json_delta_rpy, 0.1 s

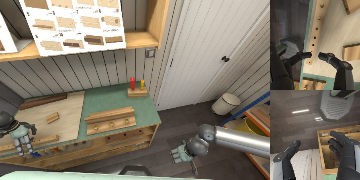R 261 -279 901, -1 0 -100, -20 98 0, 83, tips 0 -51 145, 23 50 147, 0 49 147, -23 50 147. L 321 675 963, -3 -2 -100, 92 39 -4, 16, tips 0 18 129, 23 -103 129, 0 -16 131, -23 -103 129. Base. Head 2 47. Camera 133 5 1643, 68 3 -73, 4 -100 0

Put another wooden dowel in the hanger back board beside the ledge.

{"left": {"position": {"x": -7.9, "y": 20.3, "z": -1.8}, "rotation": {"roll": -0.2, "pitch": 0.0, "yaw": -1.6}}}
